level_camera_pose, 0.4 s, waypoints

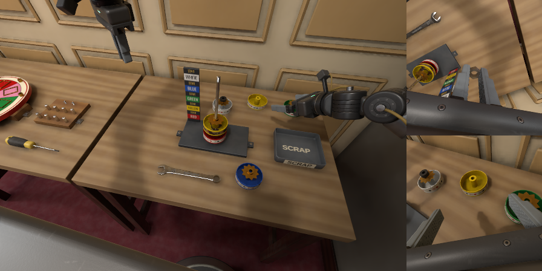R 307 457 538, -39 57 72, 88 0 48, 109. L -207 250 483, 0 100 0, -62 0 78, 16. Base. Head 15 50. Camera 567, 0 77 64, 100 0 0
R577614385461557572588500548109 L448563371500600500438500578016 B500500500 E500500

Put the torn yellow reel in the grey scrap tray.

R544612364460557572587500549109 L448563371500600500438500578000
